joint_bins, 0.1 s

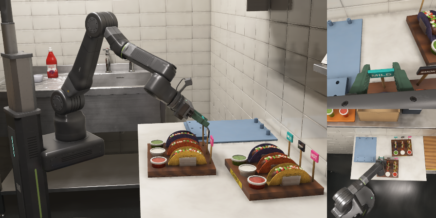R joints 77 43 66 52 40 -72, 292 -664 117, 63 -47 -62, -60 -80 0, 39. Torso joints 418. Base. Camera -702 -1663 561, 60 75 -27, 78 -63 -2

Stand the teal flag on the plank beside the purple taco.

127 129 128 126 128 129 69 128 128 128 128
